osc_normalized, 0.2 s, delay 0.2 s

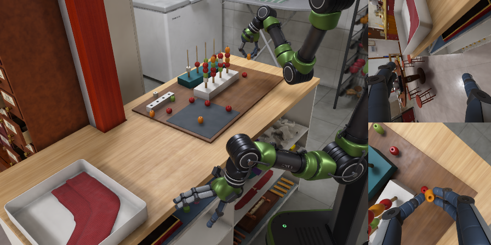R 281 -670 137, -1 -20 -98, -100 -3 2, 14, tips 0 -17 145, 12 15 147, -12 15 147. L 593 352 102, 78 20 -60, -58 -15 -80, 126, tips 0 75 145, 12 -74 147, -12 -74 147. Base. Camera 581 1011 861, 3 -83 -56, -100 0 -6

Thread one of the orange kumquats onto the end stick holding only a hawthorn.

[0.208, -0.092, 0.162, 0.000, 0.000, 0.000, 1.00, 0.000, 0.000, 0.000, 0.000, 0.000, 0.000, 0.000, 0.000, 0.000, 0.000, 0.000, 0.000, 0.000, 0.000, 0.000, -1.00, 0.000, 0.000, 0.000, 0.000, 0.000, 0.000, 0.000, 0.000, 0.000, 0.000, 0.000, 0.000]
